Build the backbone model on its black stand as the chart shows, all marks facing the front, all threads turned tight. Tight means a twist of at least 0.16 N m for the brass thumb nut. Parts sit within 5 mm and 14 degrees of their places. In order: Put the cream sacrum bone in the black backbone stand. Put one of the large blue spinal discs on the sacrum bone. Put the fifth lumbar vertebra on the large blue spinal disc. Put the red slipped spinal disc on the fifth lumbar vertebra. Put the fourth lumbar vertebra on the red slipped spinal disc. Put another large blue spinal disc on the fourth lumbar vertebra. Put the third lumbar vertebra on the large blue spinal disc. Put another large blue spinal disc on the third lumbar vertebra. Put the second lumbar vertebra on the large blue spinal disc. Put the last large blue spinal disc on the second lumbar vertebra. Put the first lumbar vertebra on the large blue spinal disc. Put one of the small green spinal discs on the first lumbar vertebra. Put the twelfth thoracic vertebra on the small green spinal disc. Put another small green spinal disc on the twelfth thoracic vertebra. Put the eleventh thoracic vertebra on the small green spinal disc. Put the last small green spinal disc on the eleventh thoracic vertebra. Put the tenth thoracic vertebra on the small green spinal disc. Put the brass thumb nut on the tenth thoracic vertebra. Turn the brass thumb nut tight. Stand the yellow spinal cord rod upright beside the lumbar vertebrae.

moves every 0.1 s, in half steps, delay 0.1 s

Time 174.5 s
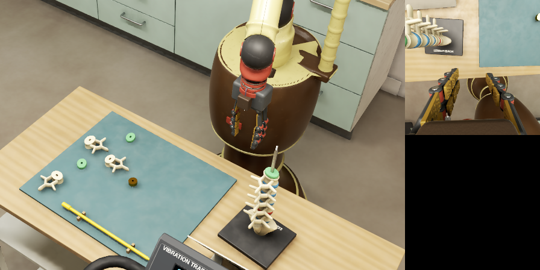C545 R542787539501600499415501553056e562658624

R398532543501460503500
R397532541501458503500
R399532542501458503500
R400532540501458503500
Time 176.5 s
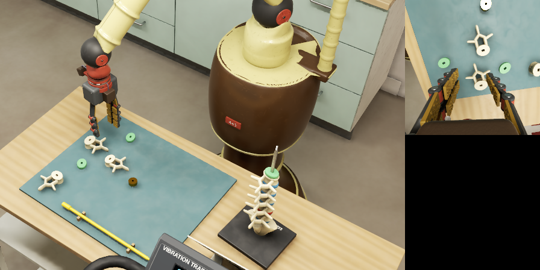C545 R440823578501600500436501423056e507682617

R440548523499464502500
R466542511498472503500
R485530505499482504500
R497514501
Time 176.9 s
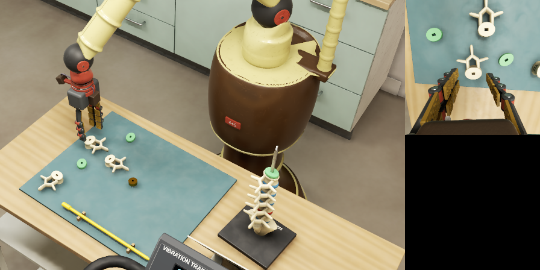C545 R429833583501600500455500411056e497691618

hold
hold
R503496499500500500500
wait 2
R503506499
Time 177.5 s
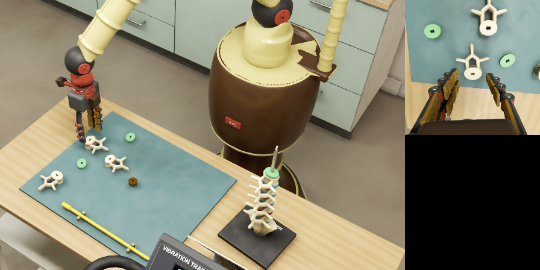C545 R428834583500600500456500410056e496692617

R500518500
R502534501
R500538500
R503532499
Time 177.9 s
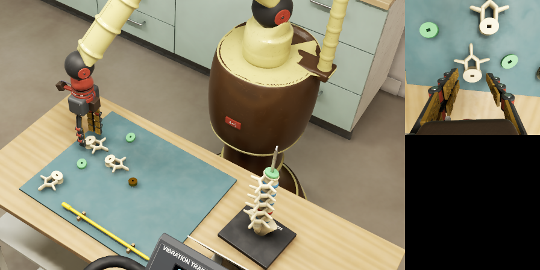C545 R428839582500600500456500410056e494695616

R503520499
hold
R503500502
hold
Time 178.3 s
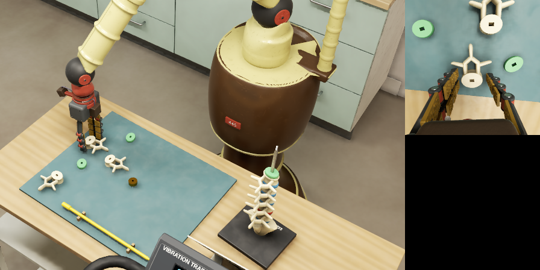C545 R428844582500600500456500410056e492698615

R503498502500500500480
hold
hold
hold
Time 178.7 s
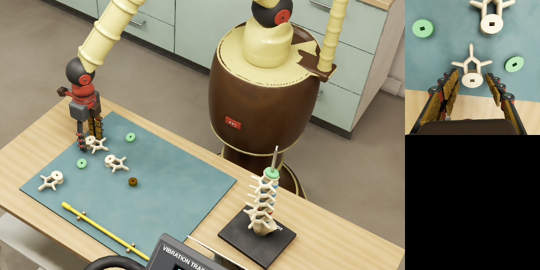C545 R428844582500600500456500410056e492698615

hold
hold
hold
hold
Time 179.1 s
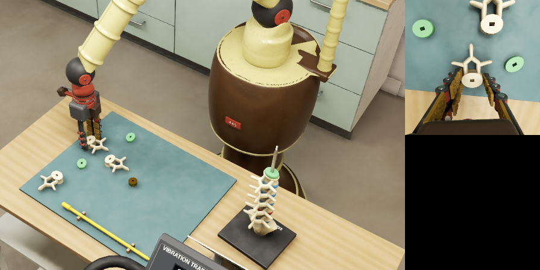C545 R428844582500600500456500410040e492698615

R503494499
R503486499500500500495
R502472501
R502454501
R502440501
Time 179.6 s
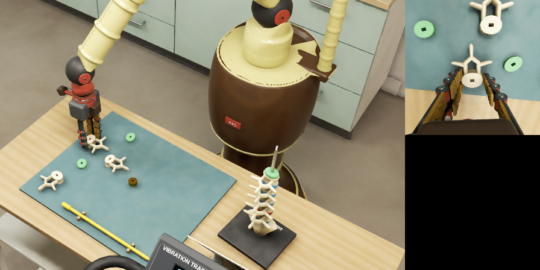C545 R428842582500600500456500410040e493697616

R503446499
R503462499
R502482501
R500490500
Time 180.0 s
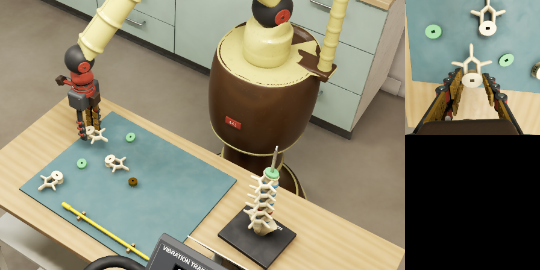C545 R428832582500600500456500410040e497692617

hold
hold
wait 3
R504496501
R506496499
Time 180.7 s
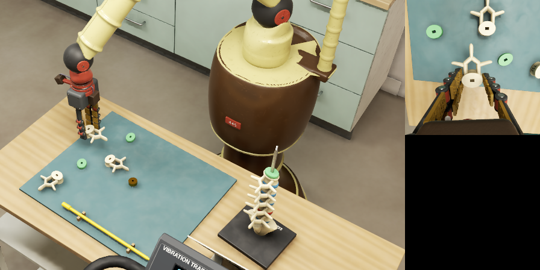C545 R428832582500600500456500410040e497691618

hold
hold
R502496501
hold
R507492497499502502500
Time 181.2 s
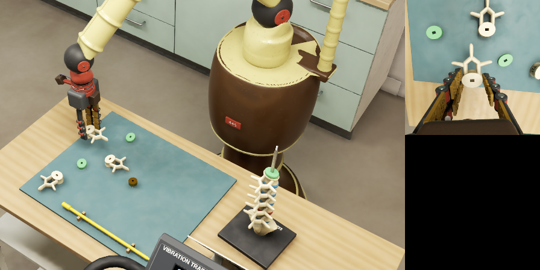C545 R429832582500600500456500410040e497691617

R517484492499506502500
R535468482500514500500
R556450469500522500500
R572438459500528500500
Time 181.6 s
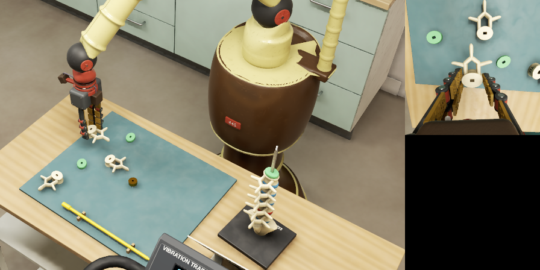C545 R433828580500600500450500413040e502686617

R583430454500532500500
R585428453501532498500
R584428452501534498500
R584430452501534498500
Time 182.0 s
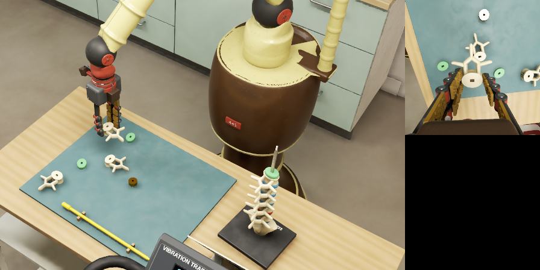C545 R449815570499600500433499426040e516676616

R585428450499534497500
R585426450499532497500
R585426450498534499500
R584428452500534500500
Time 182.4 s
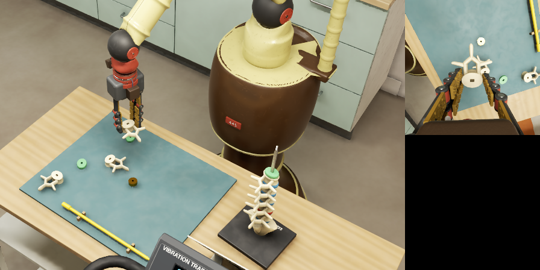C545 R464803561499600500419499442040e527670617

R585428453501534498500
R584428452499532497500
R584428452499534497500
R584428452499534497500
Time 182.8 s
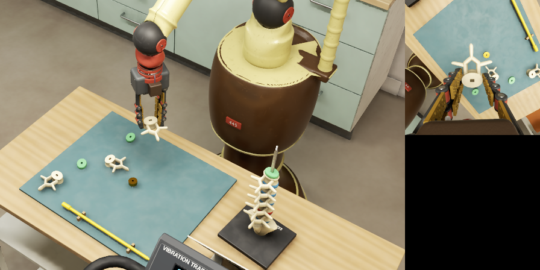C545 R481788551499600500407499462040e539664619

R584428452501534498500
R582428451500534500500
R582430451498534499500
R582426451498534499500
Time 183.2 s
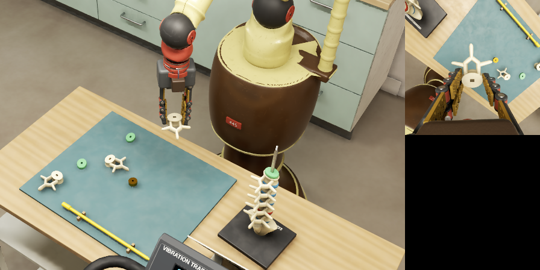C545 R498775541499600501401499485040e548660621

R581426452499534497500
R581428452499534497500
R582430451499532497500
R585432450500534500500
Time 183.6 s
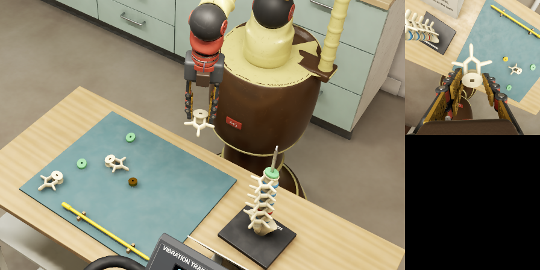C545 R515761531499600500400499509040e554658622

R588436450500534500500
R591448447498536499500
R594460444498536499500
R596474443498536499500
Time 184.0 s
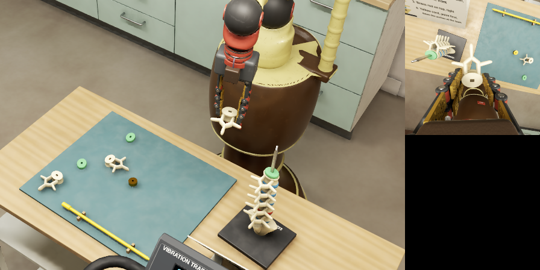C545 R533749521499600500405499533040e559657620

R599486443499534497500
R591500447499532497500
R575510458498526499500
R549518472498518499500
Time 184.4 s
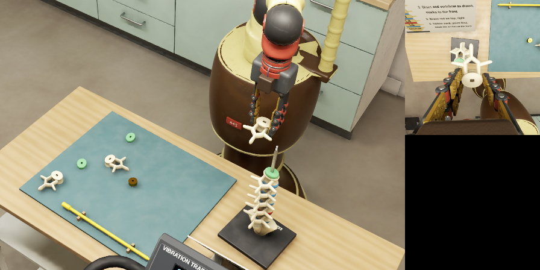C545 R552746509499600501416499554040e564660611

R525524488
R508528498498504499500
R501528503
R499522504
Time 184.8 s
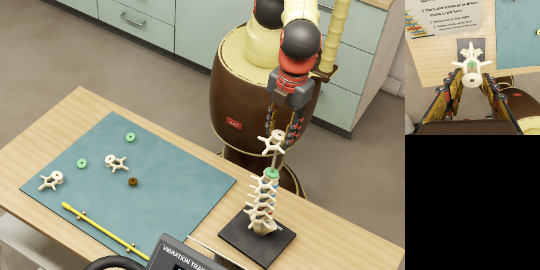C545 R559751504500600501421499561040e565662607

R501518503
R501510503
hold
R499498504
